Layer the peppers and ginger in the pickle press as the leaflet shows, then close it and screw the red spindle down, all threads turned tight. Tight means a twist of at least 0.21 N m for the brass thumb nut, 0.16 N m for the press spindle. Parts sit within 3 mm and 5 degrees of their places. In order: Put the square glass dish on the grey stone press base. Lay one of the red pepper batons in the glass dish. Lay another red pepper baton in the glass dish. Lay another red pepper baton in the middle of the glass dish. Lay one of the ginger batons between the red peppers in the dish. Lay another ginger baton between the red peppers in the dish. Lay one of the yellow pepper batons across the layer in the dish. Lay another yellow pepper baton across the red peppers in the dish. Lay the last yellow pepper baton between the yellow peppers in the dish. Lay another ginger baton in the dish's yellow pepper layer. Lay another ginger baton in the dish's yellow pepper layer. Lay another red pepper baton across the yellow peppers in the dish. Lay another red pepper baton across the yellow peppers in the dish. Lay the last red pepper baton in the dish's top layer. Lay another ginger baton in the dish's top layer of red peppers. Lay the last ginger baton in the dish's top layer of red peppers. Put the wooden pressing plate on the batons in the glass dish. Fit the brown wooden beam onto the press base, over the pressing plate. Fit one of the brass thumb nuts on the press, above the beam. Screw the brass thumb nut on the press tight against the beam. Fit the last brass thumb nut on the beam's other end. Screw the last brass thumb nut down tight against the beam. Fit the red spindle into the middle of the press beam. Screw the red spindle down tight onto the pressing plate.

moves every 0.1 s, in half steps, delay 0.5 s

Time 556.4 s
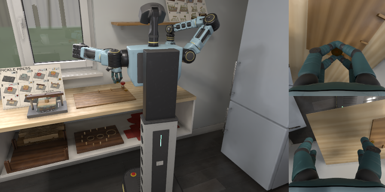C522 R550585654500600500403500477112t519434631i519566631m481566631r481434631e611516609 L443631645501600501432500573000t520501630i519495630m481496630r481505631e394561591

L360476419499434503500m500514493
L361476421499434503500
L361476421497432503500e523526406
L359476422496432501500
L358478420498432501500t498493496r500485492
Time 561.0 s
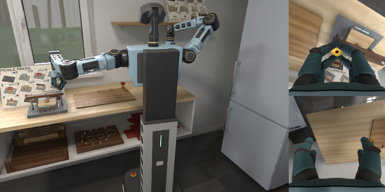C522 R550585654500600500403500477112t519434631i519566631m481566631r481434631e611516609 L353625587500600500427500431000t520501630i519495631m481496630r481505631e397575524

hold
hold
L501502497500542500500
L501502497500586500500e501498497
L501502497500624500500
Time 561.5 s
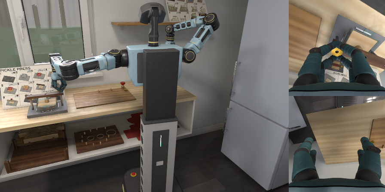C522 R550585654500600500403500477112t519434631i519566631m481566631r481434631e611516609 L353628587500600501427500431000t520501630i519495631m481496630r481505631e397575524

L501502497500642500500
L501502497500648500500e500498500
L501502497500650500500
L502502499500652500500
L502502499500652500500e500498500
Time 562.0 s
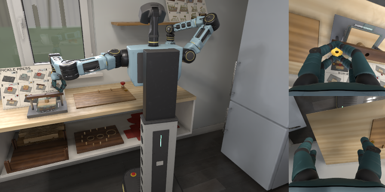C522 R550585654500600500403500477112t519434631i519566631m481566631r481434631e611516609 L353628587500600501410500457000t520501629i519495631m481496630r481505631e397575524

L502500499501652502500
L502500499501652502500
L502500499501652502500e501498497
L502500499500652500500m500514493
L502500499500650500500e500500500
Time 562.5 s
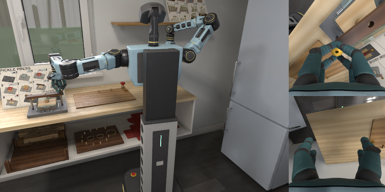C522 R550585654500600500403500477112t519434631i519566631m481566631r481434631e611516609 L353628587501600500409501541000t520501629i519495631m481496630r481505631e397574525

L502500499500650500500
L502500499500650500500m500513493e500500500
L502500499500650500500i500515492r500485492
L502500499500650500500
L502500499500650500500e501496497
